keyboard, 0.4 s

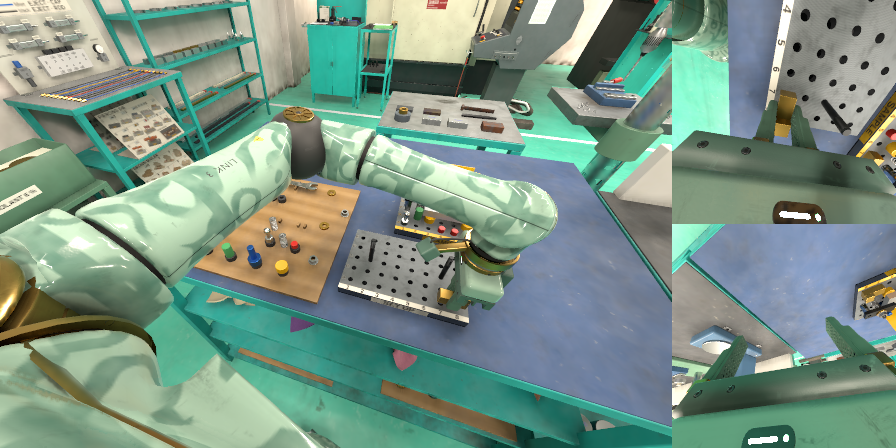R 496 265 130, 26 87 41, -84 -1 54, 110. L 216 412 220, -1 100 1, 30 -1 95, 20. Base. Camera 1323, 0 71 70, 100 0 0

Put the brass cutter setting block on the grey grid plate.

L> f8 x19
